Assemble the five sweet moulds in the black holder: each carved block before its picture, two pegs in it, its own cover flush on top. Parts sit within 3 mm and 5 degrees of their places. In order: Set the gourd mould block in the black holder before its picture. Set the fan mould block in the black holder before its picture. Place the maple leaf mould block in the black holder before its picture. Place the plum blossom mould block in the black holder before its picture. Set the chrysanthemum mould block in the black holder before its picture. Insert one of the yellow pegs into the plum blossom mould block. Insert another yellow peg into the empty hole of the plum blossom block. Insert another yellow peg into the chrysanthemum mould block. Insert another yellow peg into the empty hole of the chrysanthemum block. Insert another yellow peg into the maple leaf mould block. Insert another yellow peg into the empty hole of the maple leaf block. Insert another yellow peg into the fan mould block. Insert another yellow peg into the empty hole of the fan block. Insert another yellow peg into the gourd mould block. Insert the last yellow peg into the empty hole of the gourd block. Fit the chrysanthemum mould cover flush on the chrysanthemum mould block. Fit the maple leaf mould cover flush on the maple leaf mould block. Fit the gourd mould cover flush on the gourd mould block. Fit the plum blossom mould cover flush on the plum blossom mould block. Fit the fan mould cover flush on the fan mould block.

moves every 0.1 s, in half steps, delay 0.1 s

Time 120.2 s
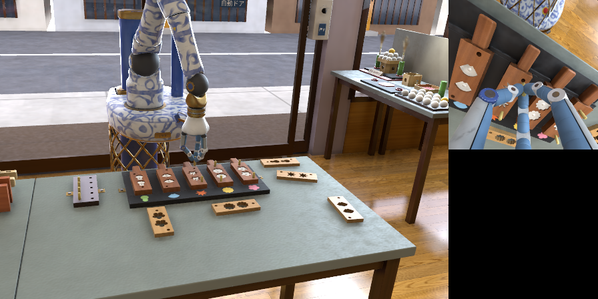C522 R482649595500600500595500532002t500492646i507504646m491505646e451514618

R496514502502500495500
R497512499
R500506500
R500506500
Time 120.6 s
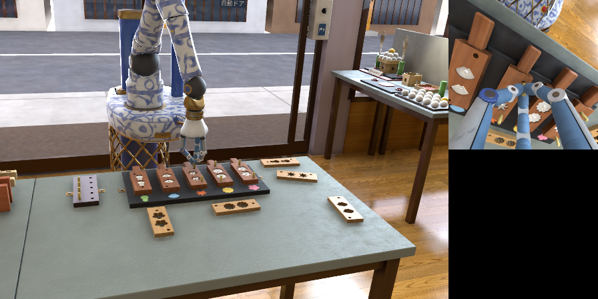C522 R481651595502600501595497532002t500492646i507504646m491505646e450515616

R498508501
R500510500
R500512500
hold
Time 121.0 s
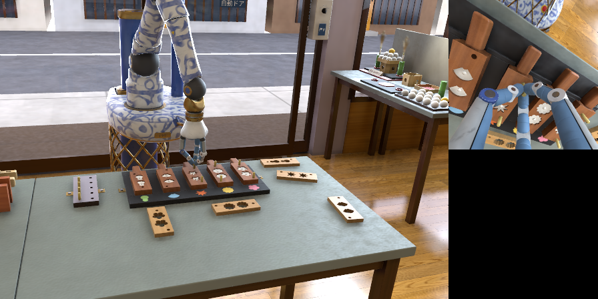C522 R481652596503600501595497532002t500493646i507504646m491505645e451515616

R500506500t499512493
hold
hold
R500502500t500509495i486494492m514493492
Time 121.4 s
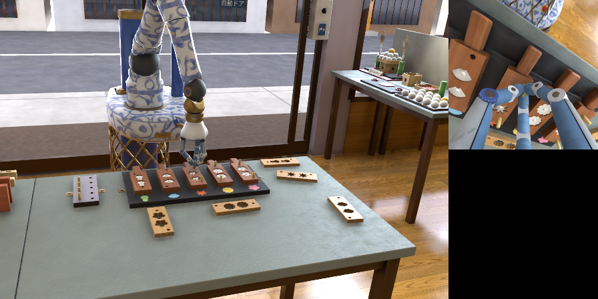C522 R481653596503600501595497532002t500493645i507504646m491505645e451516615

R500500500t500503499i495498498m505497498
Rt500499500i501500500m499500500
Rt500499500i501501500m499500500
Rt500498499i501501499m499501499
R500500500i501501499m499501499
R500490500499500503500t500498500
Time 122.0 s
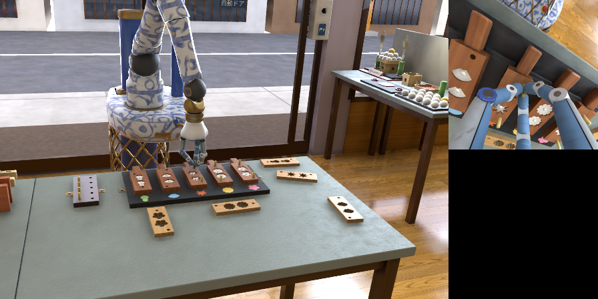C522 R481653596502600501595497532007t500490645i509505646m489507646e451516615

R500482500498500505500t500499500i501501500
R500478500
R500478500t500499500m501500500
R500486500t500498501i501501501m501500501
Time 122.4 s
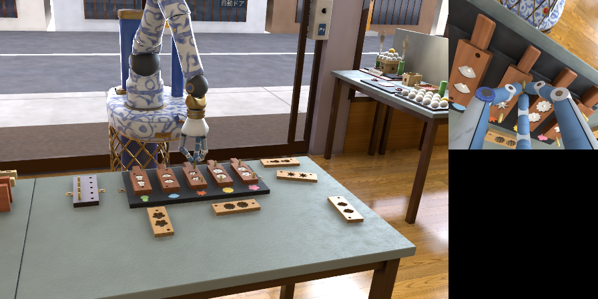C522 R481649595500600500595500532009t500489645i510506645m488507645e451514618

Rt500497501i502501501m500500501
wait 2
R500498500t500502500i498499500m501499500
Rt500504500i496498500m503498500
Rt500504500
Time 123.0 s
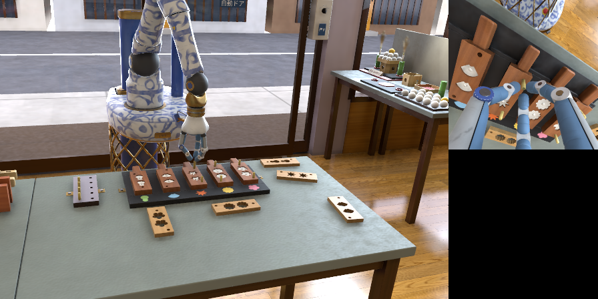C522 R481648596500600500595500532011t500486646i512507646m488507646e450513619

Rt500504500i496497500m503498500
R500502500t500504500i496497500m503498500
R500504500t500504500i496497500m503498500
R500510500t500504500i496498500m504498500
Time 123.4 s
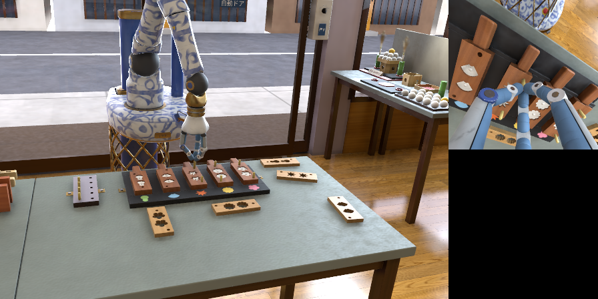C522 R481648596500600500595500532002t500491646i507504647m492505646e450513619

R500518500t500504500m504497500
R500522500t500503498i495497497m503498498
R498526501t500505497i491495495m507496496
R498530501
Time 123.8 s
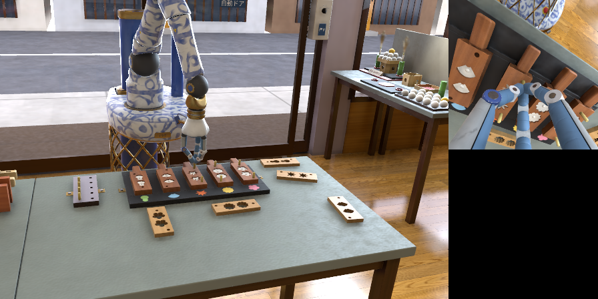C522 R482650596500600500595500532000t500494647i506504648m493504647e452515617

R498530501
R498526501
hold
hold
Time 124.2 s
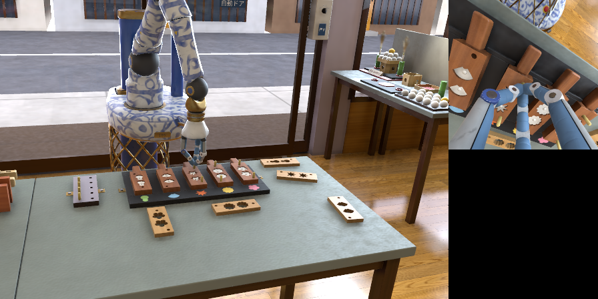C522 R482652596501600499595500532000t500493646i506502646m493503646e453516616

R497526499
R497528499
hold
R500528500
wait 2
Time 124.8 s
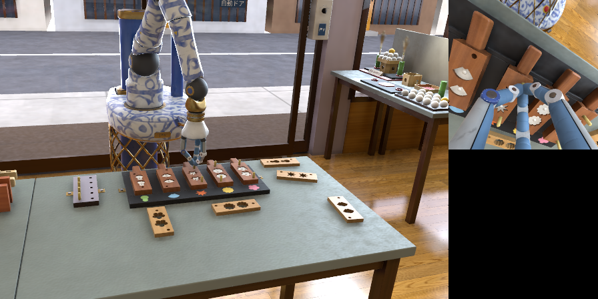C522 R481652596501600499595500532000t500493646i506502646m492503646e453516616

R500514500t500504498i494497497m506498498
R497500499t500501499i498499499m502499499
R496490497t500499500i501500500m499500500
R487480493t500498500i501501500m498501500
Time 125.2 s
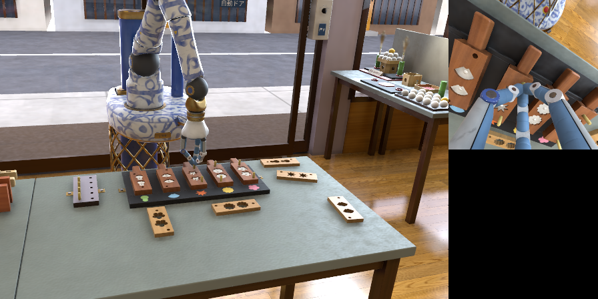C522 R481652595500600500595500532000t500493646i506502647m493503646e452515617

R465476475t500497500i502501500m497501500
R437480456t500493500i506504500m494504501
R419488443m496503501
R411494438i505504500m497503501
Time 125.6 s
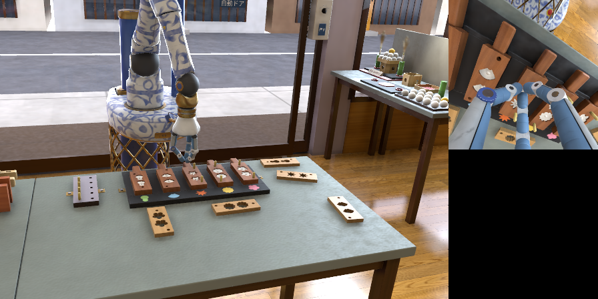C522 R472647589500600500595500532007t500488646i510505646m489505646e445513617

R408498435
R410500434
R410500434
R409500437e450514481
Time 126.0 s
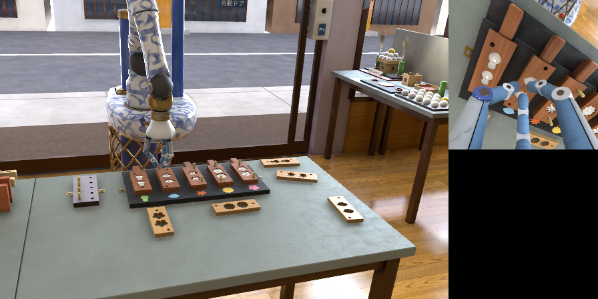C522 R453647575500600500595500532014t500485646i513507647m487507647e432514612

R408500435e452516482
R409500437
R408500435
R410502434
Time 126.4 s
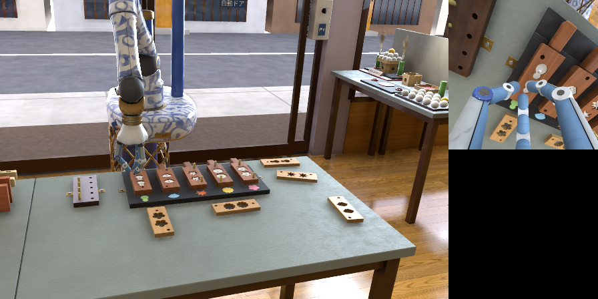C522 R434647561500600500595500532014t500485646i513508647m487507647e421517608

R410500434
R410500434
R410504436
R411512438500500500500
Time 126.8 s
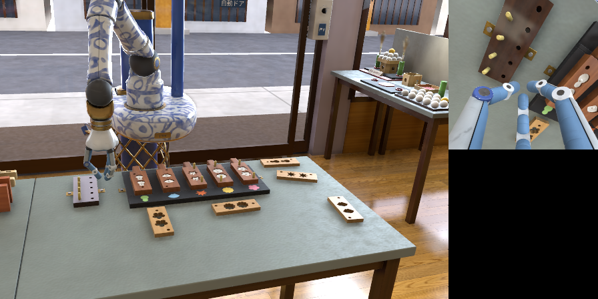C522 R415647547500600500595500532014t500485646i513508647m487507647e410523603

R429528451
R450542465
R477542482
R493532495
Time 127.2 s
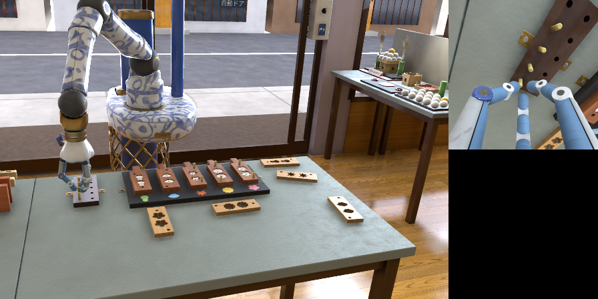C522 R401654538500600501595499532014t500485646i513508647m487507647e401533598

R500518500
R502508499
hold
hold
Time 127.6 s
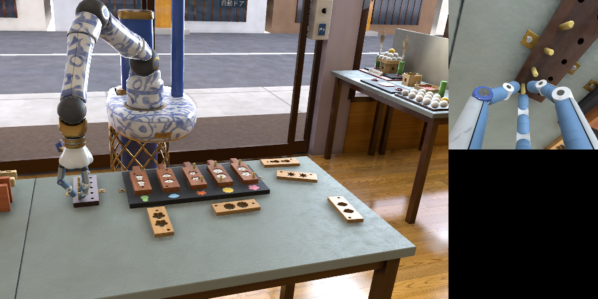C522 R401657537500600500595500532014t500485646i513508647m487507647e401537596

hold
R501502502t500504500i496498500m504498500
R501504502
Rt500504500i496498500m505498500
Rt500504500i495497500m505497500
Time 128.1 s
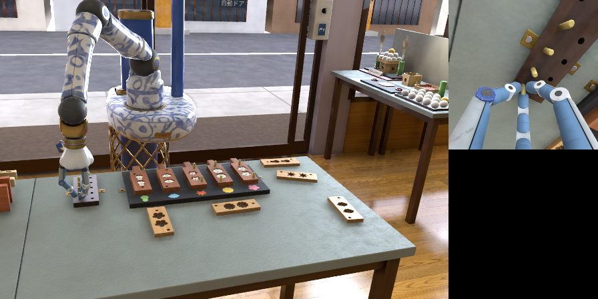C522 R401658538500600500595500532008t500488646i511506647m490506647e401537595

R500500500t500504500i495497500m503498500
R500498500t500504498i493496496m507496496
R500490500t500509494i486492490m514492490
R502478499t500514491i481489485m519489485
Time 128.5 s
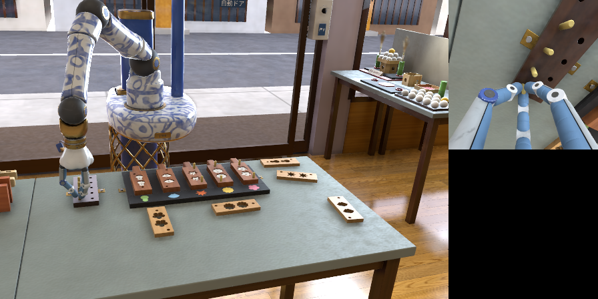C522 R401657538500600500595500532004t500490647i509505648m491505648e401537595

R508456503i482490487m518490487
R520438508m517490488
R548442518i483491488
R576456526
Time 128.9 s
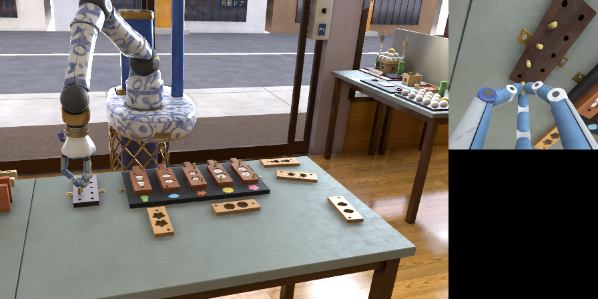C522 R404647539500600500595500532002t500490646i508504646m493504646e402531599

R594476530500500500500
R598490533
R599496534
R598498533
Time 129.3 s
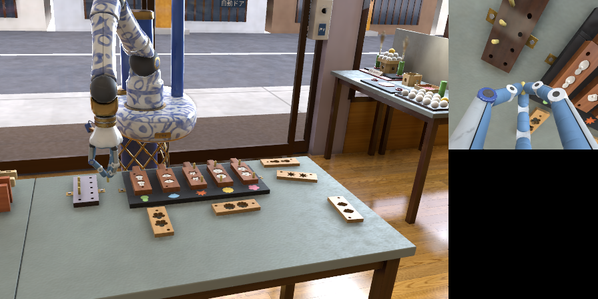C522 R424643545500600499595500532002t500491646i508504646m493504646e412523603

R599500534
R599500534
R599502534
R598504533
